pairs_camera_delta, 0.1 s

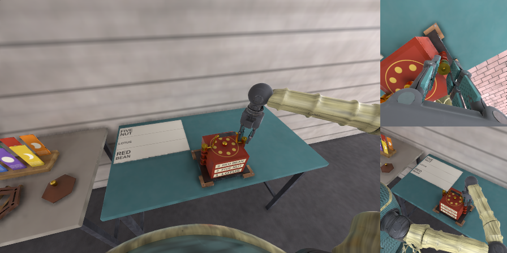R 271 50 709, 1 75 66, 81 38 -44, 25. Base. Head -10 41. Camera 695, 0 -75 -66

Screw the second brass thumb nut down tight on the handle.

position x=+0 y=+0 z=+0 rotation rx=+0.0 ry=+18.9 rz=+17.0 grip=-25 | head pan=+0.1 tilt=+0.0
